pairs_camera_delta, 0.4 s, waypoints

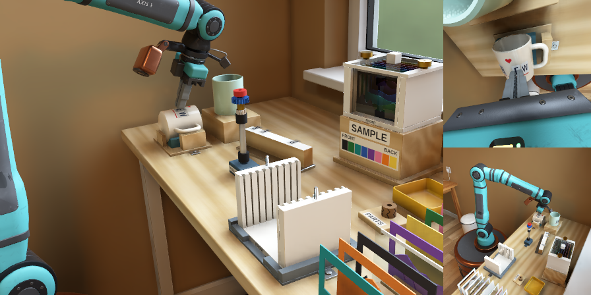R -108 -116 1255, -28 86 42, 42 51 -75, 4. Base. Camera 1214, -7 -93 -36

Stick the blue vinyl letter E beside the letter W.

position x=+1 y=+4 z=+3 rotation rx=+0.1 ry=+0.0 rz=-0.1 grip=+3 | base forward=+0 left=+0 turn_left=+0.0
